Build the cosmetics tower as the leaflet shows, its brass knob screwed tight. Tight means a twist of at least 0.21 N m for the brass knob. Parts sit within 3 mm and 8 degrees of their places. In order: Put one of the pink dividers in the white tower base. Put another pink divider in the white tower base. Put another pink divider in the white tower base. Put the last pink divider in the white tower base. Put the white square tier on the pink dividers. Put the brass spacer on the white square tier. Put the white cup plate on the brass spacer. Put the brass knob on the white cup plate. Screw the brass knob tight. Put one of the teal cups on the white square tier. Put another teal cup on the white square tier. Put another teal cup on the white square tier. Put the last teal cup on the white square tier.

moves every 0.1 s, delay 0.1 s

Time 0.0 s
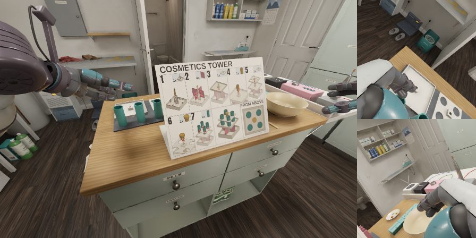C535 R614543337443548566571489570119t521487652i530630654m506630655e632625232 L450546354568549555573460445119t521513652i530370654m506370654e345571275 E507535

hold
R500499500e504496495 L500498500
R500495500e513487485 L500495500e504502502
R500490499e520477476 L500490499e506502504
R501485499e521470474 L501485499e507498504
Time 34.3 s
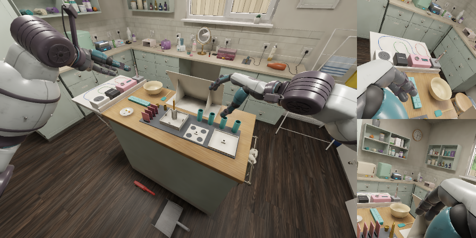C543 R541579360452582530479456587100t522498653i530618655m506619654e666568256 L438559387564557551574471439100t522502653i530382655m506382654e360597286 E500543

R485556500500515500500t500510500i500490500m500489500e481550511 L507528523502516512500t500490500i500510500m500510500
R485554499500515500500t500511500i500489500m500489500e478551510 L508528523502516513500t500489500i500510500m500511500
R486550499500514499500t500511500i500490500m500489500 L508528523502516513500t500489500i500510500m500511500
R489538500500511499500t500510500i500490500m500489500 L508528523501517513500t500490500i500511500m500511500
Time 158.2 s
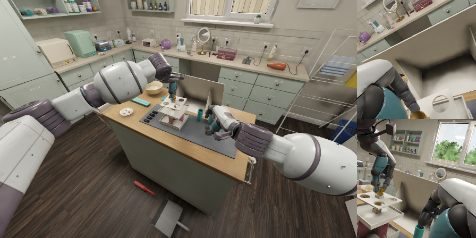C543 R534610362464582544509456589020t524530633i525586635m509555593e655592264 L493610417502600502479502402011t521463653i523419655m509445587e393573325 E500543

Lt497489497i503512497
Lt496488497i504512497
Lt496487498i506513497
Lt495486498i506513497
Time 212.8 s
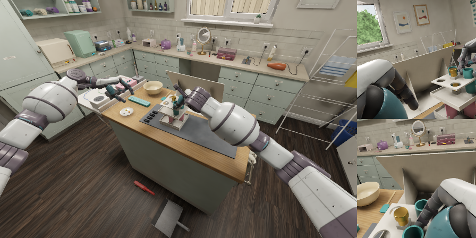C543 R500615406444577532547497588018t521531653i523584655m509556578e607615303 L424611418556583495432543441027t521475653i523409655m508446593e365589298 E500543

Rt500499500i500501500
Ri500501500
Rt500495500i499505500m500500501
Rt500491500i499509500m500499507
Rm500498509
Rm500498509
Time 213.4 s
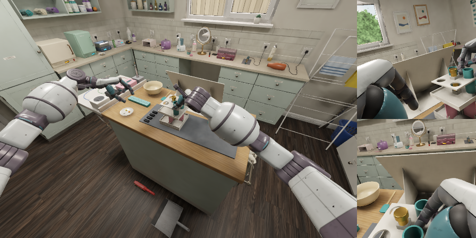C543 R500615406444577532547497588025t521526653i522590655m509555580e607615303 L424611418556583495432543441027t521475653i523409655m508446593e365589298 E500543

Rm500500507
Rm500501505
hold
R500499500m500500502
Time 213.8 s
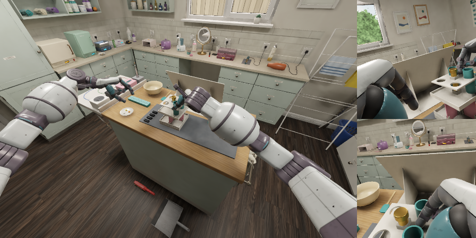C543 R500615406444577532547497588032t521522653i522594655m509554591e607615303 L424611418556583495432543441027t521475653i523409655m508446593e365588298 E500543

Rm500500501
hold
R500495500
R500487500
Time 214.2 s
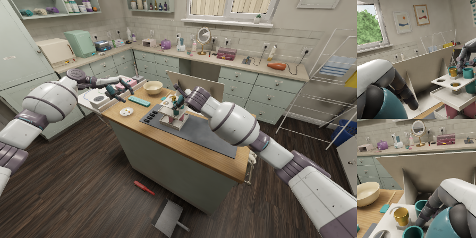C543 R500615406444577532547497588032t521521653i522594655m509554593e607615303 L424611418556583495432543441027t521475653i523409655m508446593e365588298 E500543

R505483499500498498500
R514486497499495495500
R525495495498491491500e528479498
R533503493498488489500e535476493
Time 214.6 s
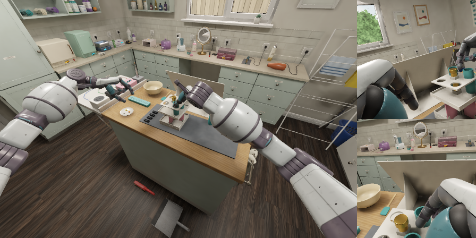C543 R502610405446578530544496590032t521521653i522594655m509554593e610612304 L424611418556583495432543441027t521475653i523409655m508446593e365588298 E500543

R538509492498486487500
R539511491498486487500
R537511492498486487500
R536512494498486487500
